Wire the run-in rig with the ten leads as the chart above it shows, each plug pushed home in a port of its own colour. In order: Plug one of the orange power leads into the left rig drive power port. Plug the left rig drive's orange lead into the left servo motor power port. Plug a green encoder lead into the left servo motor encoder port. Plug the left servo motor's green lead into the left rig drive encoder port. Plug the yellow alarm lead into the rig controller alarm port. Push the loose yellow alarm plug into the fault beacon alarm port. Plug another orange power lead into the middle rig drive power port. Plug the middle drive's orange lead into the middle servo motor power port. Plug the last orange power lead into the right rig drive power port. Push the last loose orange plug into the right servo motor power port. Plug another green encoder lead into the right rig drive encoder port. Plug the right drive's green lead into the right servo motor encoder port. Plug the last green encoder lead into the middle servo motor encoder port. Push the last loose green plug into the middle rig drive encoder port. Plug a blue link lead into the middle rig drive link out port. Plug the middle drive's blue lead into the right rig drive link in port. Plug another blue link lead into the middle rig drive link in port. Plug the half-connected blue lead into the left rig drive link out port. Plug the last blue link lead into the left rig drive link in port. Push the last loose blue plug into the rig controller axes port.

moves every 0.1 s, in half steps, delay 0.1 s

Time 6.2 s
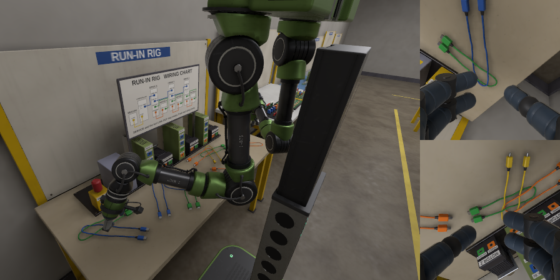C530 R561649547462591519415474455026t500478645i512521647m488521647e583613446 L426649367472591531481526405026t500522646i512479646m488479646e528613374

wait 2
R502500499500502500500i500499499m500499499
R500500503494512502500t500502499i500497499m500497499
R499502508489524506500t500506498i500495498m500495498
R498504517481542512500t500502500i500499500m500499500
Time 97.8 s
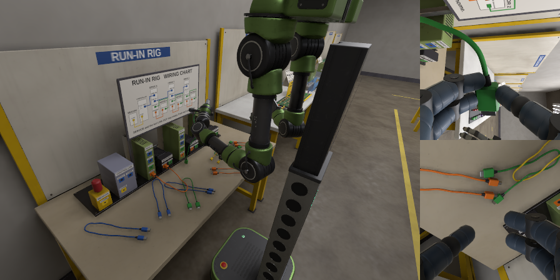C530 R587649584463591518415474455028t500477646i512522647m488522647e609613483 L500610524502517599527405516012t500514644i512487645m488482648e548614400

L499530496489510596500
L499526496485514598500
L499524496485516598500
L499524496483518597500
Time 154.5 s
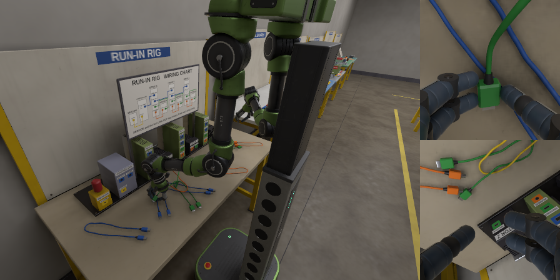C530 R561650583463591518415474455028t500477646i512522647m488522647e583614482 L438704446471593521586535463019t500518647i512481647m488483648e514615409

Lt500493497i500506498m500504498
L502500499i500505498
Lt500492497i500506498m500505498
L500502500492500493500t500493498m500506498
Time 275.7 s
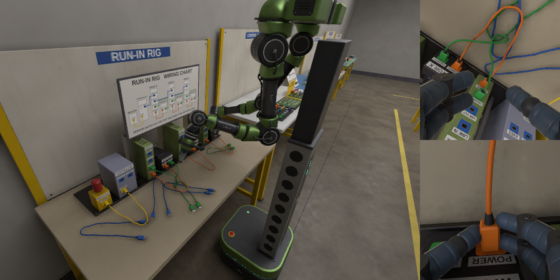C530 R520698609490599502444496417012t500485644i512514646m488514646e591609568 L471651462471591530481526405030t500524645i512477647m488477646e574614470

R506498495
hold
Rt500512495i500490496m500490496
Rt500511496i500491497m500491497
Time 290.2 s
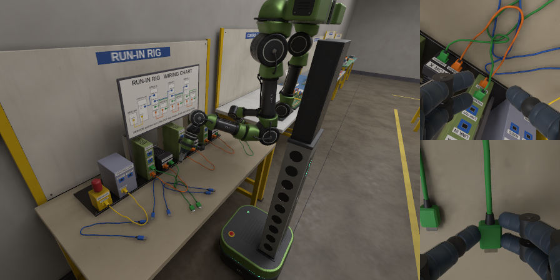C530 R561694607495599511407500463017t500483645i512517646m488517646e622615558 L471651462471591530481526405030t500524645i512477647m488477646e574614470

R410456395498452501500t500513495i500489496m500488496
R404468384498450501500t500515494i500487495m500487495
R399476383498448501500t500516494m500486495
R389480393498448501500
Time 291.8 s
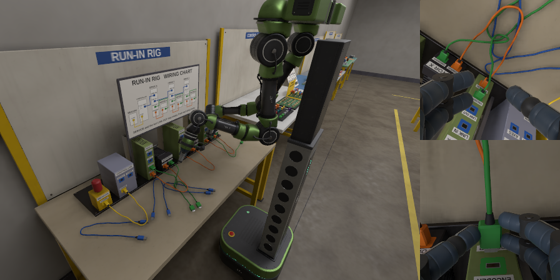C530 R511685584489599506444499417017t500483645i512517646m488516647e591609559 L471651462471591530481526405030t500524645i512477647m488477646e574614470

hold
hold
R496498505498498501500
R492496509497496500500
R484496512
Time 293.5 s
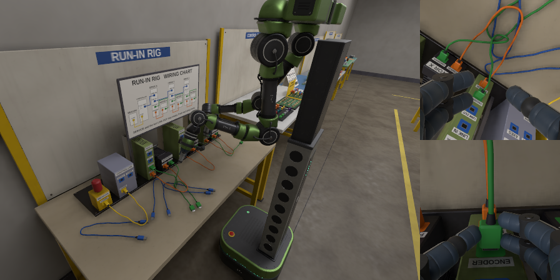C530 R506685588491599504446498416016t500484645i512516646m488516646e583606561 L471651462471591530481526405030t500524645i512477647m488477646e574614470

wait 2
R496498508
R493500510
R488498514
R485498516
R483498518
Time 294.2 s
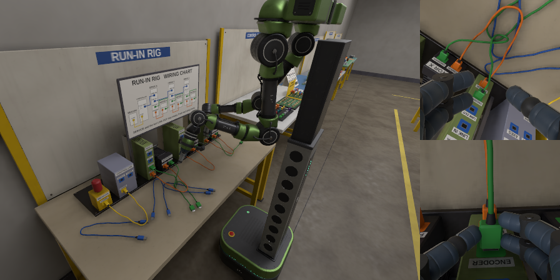C530 R505686588491600504446498416016t500484645i512517646m488516646e583606562 L471650462471591531481526405030t500524645i512477647m488477646e574614470

R484498515
R488498511
R495498506t500516493
R501498502
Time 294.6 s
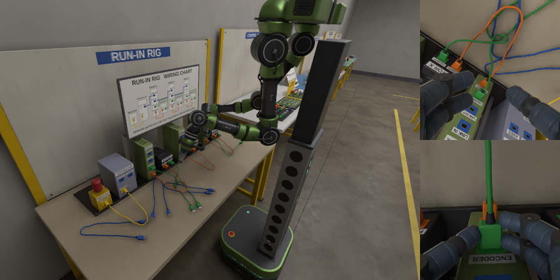C530 R505686589491600504446498416016t500484645i512517646m488517646e582605562 L471650462471591531481526405030t500524645i512477647m488477646e574614470

R504498499
R508498497
R508498497
hold
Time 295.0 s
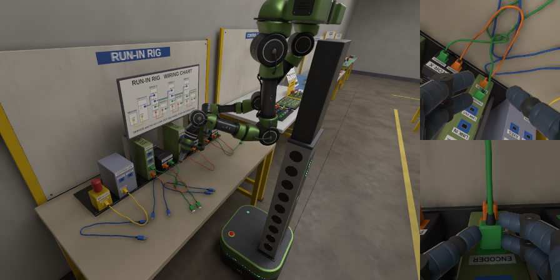C530 R505686589490599504446498416016t500484644i512516646m488517646e584606562 L471651462471591530481526405030t500524645i512477647m488477646e574614470

hold
hold
hold
R504498499t500512496i500491497m500490497
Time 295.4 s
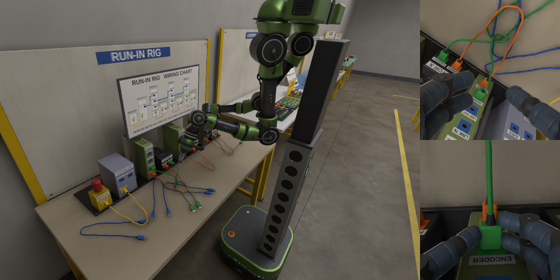C530 R505685589490599504446498416016t500484645i512516646m488517647e584606562 L471651462471591530481526405030t500524645i512477647m488477646e574614470

R501498502t500504499i500497499m500496499
Rt500499500i500501500m500501500
Rt500498500i500502500m500502500
Rt500497500i500503500m500503500
Rt500496500i500504500m500504500
hold
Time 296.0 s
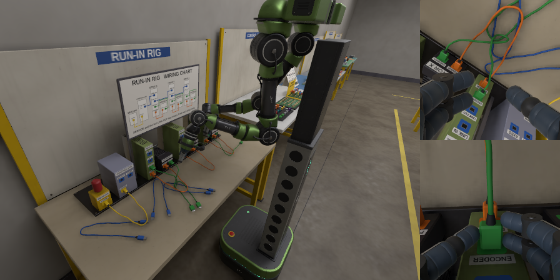C530 R505685589490599504445498416022t500481645i512519646m488520647e583606562 L471651462471591530481526405030t500524645i512477647m488477646e574614470

hold
R503498500t500498500
Ri500501500
Rt500498500
R503496500
hold
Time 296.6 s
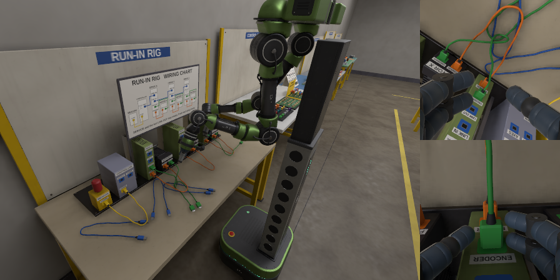C530 R505685589490599504445498416029t500476645i512523646m488522647e583606562 L471651462471591530481526405030t500524645i512477647m488477646e574614470

hold
hold
R511484494
R520470487
R544458475
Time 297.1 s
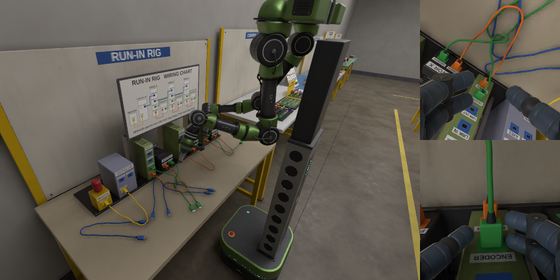C530 R505684589490599504445498416030t500476645i512523646m488522647e585607561 L471651462471591530481526405030t500524645i512477647m488477646e574614470

R567454466
R601460455500502503500
R629466452499502506500
R651472448498504507500
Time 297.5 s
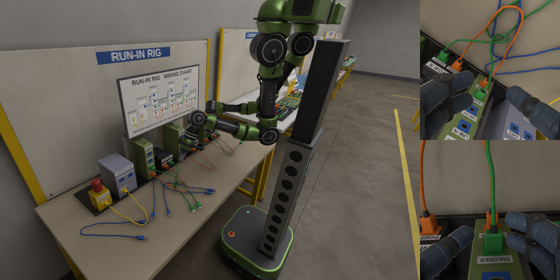C530 R515678583489599505445498416030t500476645i512523646m488523647e601612559 L471651462471591530481526405030t500524645i512477647m488477646e574614470

R661476448497504510500i500501500m500501499
R665478447497506510500
R666480449497506510500m500501500
R659480452497506510500
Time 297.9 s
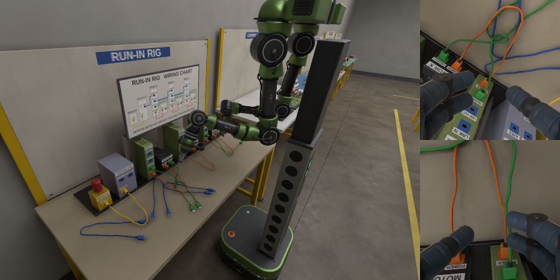C530 R539674575484599504443494418030t500476645i512523646m488523646e628615557 L471651462471591530481526405030t500524645i512477647m488477646e574614470

R648482455496506508500
R621484462496504508500
R593488471
R557492483498502504500
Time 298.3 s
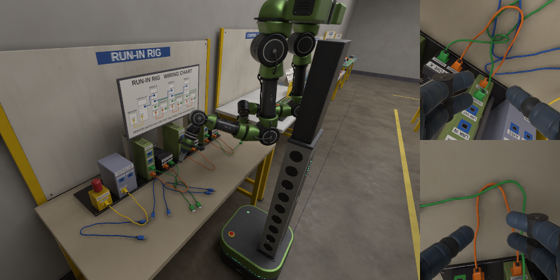C530 R561671568480598503441490420031t500476645i512524647m488524647e650612559 L471650462471591530481526405030t500524645i512477647m488477646e574614470

hold
R510498497
hold
hold
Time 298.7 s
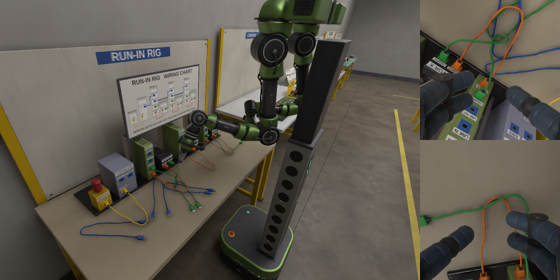C530 R566670567478598503441489420031t500476645i512524647m488524647e654611560 L471650462471591530481526405030t500524645i512477647m488477646e574614470

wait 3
R502500499
R500502497
hold
hold
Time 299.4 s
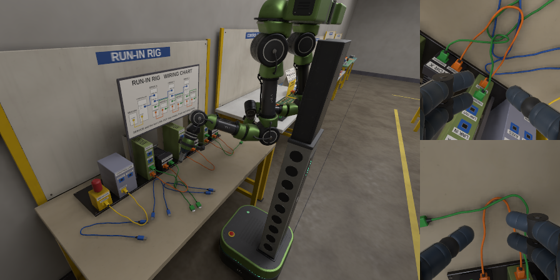C530 R566671567478598503441489420031t500476645i512524647m488524647e654611560 L471650462471591530481526405030t500524645i512477647m488477646e574614470

hold
hold
R503504510500512500500
R505508521500528503500
R507518537500550507500
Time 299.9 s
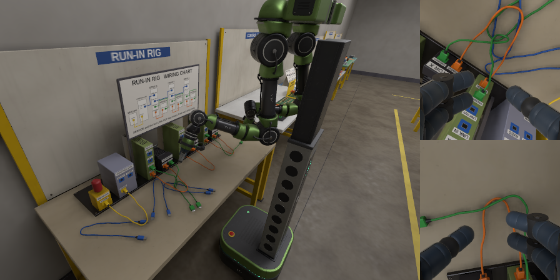C530 R566671567479598503439489422031t500476645i512524647m488524647e653611559 L471650462471591530481526405030t500524645i512477647m488477646e574614470

R510524547501568514500
R513530558501582524500
R515532564501588532500
R516534568500592537500
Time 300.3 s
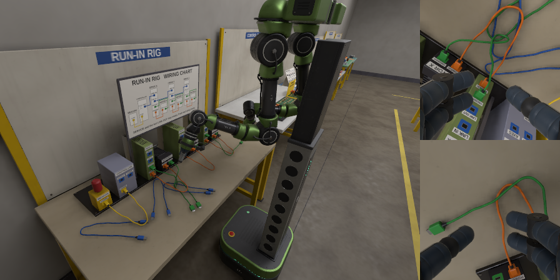C530 R568675575473596512417483448031t500476645i512524647m488524647e654611555 L471651462471591530481526405030t500524645i512477647m488477646e574614470

R517534570497594540500
R515534571492596536500
R516534572487596530500
R512534573480596520500
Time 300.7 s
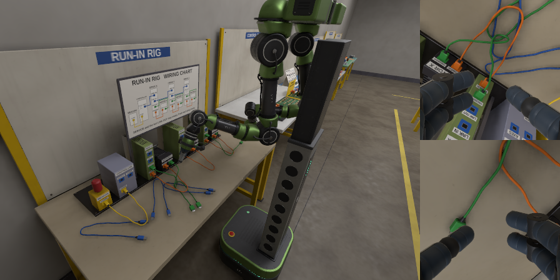C530 R570680586464590526407464494031t500476645i512524647m488524647e655610548 L471650462471591530481526405030t500524645i512477647m488477646e574614470

R512538576476594508500
R510548580473578487500
R508558581471558471500
R505564564473534467500
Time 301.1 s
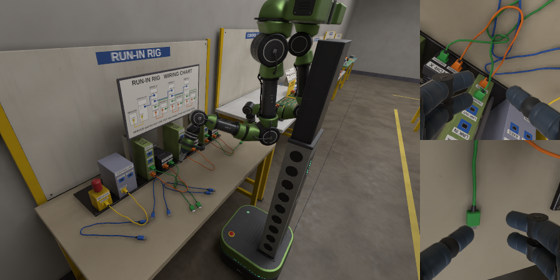C530 R572687598475592530417464542031t500476645i512524647m488524647e641613546 L471650462471591530481526405030t500524645i512477647m488477646e574614470

R504560542479516471500
R503542520
R503522508494502489500
hold
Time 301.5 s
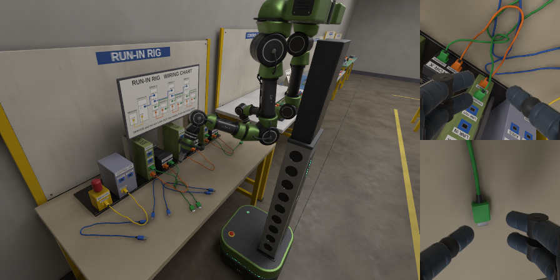C530 R572696605492597521418481554031t500476645i512524647m488524647e629615553 L471651462471591530481526405030t500524645i512477647m488477646e574614470

hold
hold
hold
R499516498494500492500
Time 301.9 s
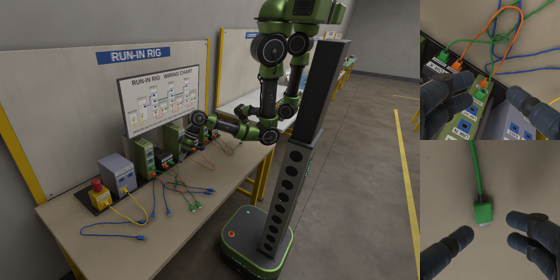C530 R572696605493598521418483554031t500476645i512524647m488524647e629615554 L471650462471591530481526405030t500524645i512477647m488477646e574614470

R498530497488500484500
R498542497485500479500
R496544498486500481500
R497542500486500485500
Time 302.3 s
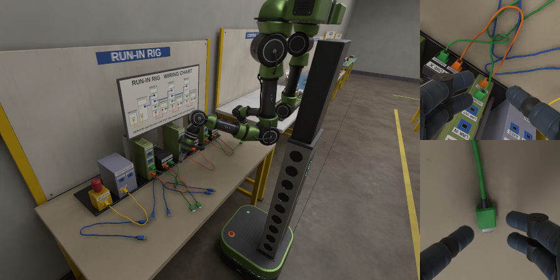C530 R572701604501599515417492555031t500476645i512524647m488524647e622615558 L471650462471591530481526405030t500524645i512477647m488477646e574614470

R499538498490500490500t500503500i500496500m500496500
R502526499t500504500i500495500m500495500
R503516498498500497500m500495500
R502506499t500504500i500495500m500495500
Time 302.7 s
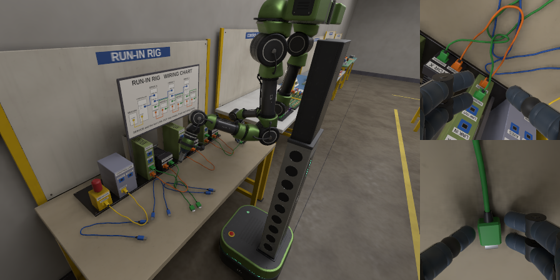C530 R572707604506599510417500555025t500479645i512520646m488520647e617615562 L471651462471591530481526405030t500524645i512477647m488477646e574614470

Rt500504500i500496500m500495500
Ri500496500m500495500
Rt500499500i500496500m500500499
Rt500503499i500498500m500497499
Rt500510496i500494498m500492497
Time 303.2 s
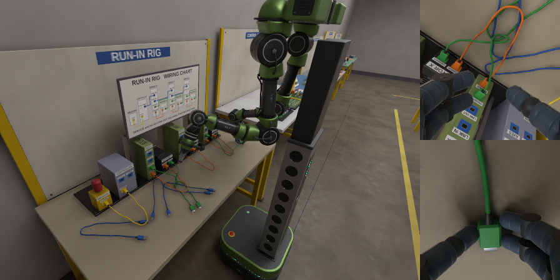C530 R571707604506599510417500555020t500480645i512517646m488517647e617615562 L471651462471591530481526405030t500524645i512477647m488477646e574614470

Rt500516493i500490496m500487495
Rt500517493i500488496m500486495
R503500498500500500500t500515494i500488496
R502484499504500505500
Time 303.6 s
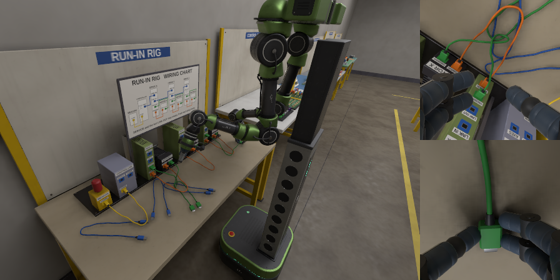C530 R571707604506599510417500555016t500483644i512517646m488516646e617615562 L471651462471591530481526405030t500524645i512477647m488477646e574614470

R500468500508500511500
R493454500514498519500t500512496i500490497m500488496
R488448501518498524500t500509497i500492497m500490496
R484450499519492523500
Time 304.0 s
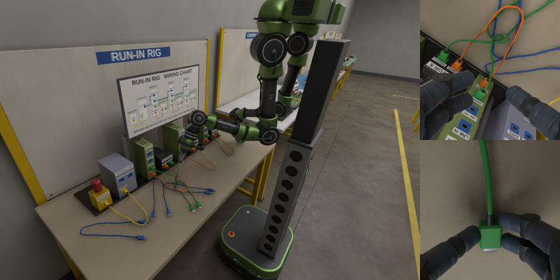C530 R571703604500599515417492555017t500483644i512517646m488516646e623615558 L471651462471591530481526405030t500524645i512477647m488477646e574614470

R483454500517482520500m500490497
R478456501516462515500
R474456502517444510500
R467454502521428505500
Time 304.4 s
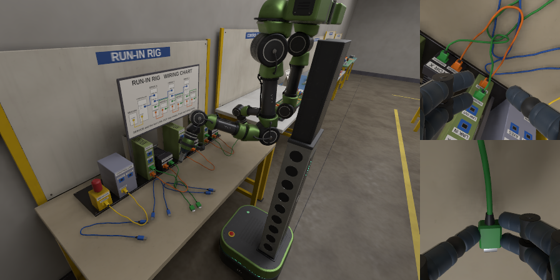C530 R567695605488597523413479543017t500483644i512517646m488516647e629615554 L471650462471591530481526405030t500524645i512477647m488477646e574614470

R461454504523418501500
R454456505525414497500
R448462507524412492500
R442478506520410487500
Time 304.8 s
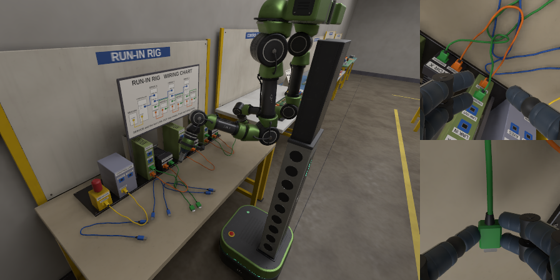C530 R561688606477594526403476500017t500483644i512517646m488516647e632615553 L471651462471591530481526405030t500524645i512477647m488477646e574614470

R438494506519410481500
R439512508513410478500
R442526508511412474500
R444534509507412472500
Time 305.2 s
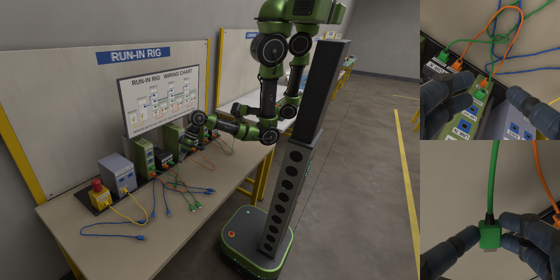C530 R551688607474594522413487453017t500483644i512517646m488516647e628615555 L471650462471591530481526405030t500524645i512477647m488477646e574614470

R446540510501416472500t500511496i500491497m500489496
R438542521494434472500t500513495i500489496m500488495
R431540531488456474500t500515495i500488496m500486495
R433530537490476480500
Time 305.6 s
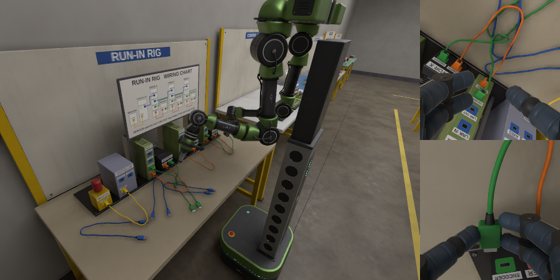C530 R542694609481597512439498421016t500483644i512517646m488516646e617615560 L471650462471591530481526405030t500524645i512477647m488477646e574614470

R443516534492488486500
R465506523
R482500513
Rt500509497i500492497m500490496
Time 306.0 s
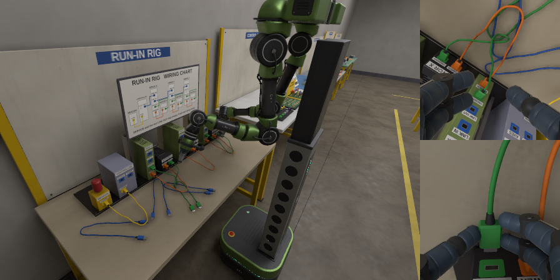C530 R533697614488599507445499416016t500483645i512517646m488516647e606613564 L471651462471591530481526405030t500524645i512477647m488477646e574614470

hold
hold
hold
R496498505497500500500
